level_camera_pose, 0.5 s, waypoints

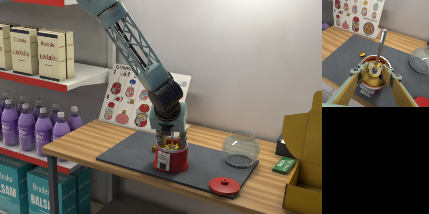R 72 676 1508, 12 77 63, 98 0 -18, 56. Camera 789, 1 33 94, 100 -4 0
R518669627512577563598500482056

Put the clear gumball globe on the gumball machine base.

R524657613520574564595500470083
